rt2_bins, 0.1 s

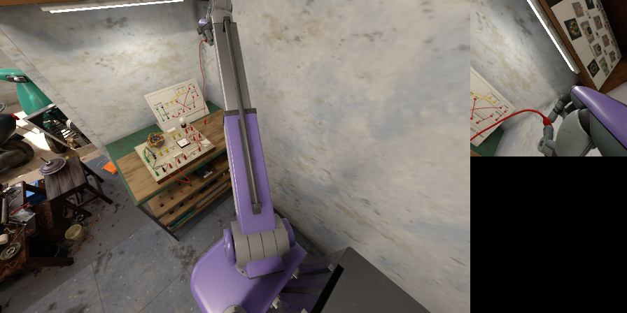R 772 -393 1454, 35 -29 -89, 92 -8 39, 0, tips 17 38 104, 19 58 104, 7 32 69, -8 28 64, -17 31 56. Base. Head -42 50. Camera 14 118 1673, 48 -43 -76, -67 -74 0

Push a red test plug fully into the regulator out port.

0 128 115 125 129 127 127 255 128 128 128 128 128 128 128 128 128 128 128 128 128 128 128 128 128 128 128 128
